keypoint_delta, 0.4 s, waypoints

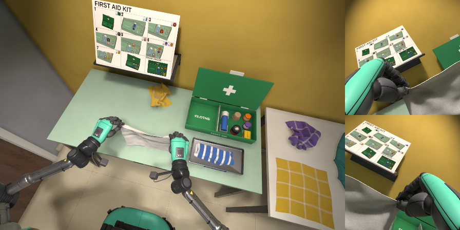R 34 733 291, -15 70 70, 11 -69 71, 0, tips 14 43 124, 22 51 126, 4 49 126, -13 47 121, -28 49 109. L -200 729 347, 45 69 56, -22 70 -68, 0, tips 14 -40 125, 21 -50 126, 4 -48 127, -13 -47 122, -28 -49 109. Base. Camera 1019, 5 87 48, 100 -5 0

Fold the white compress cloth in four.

R508524529497509491499504499t502513496i499489496m500494498r500500500l500500500 L508523530496506492497508493t503485495i499510496m501506497r500500500l500500500
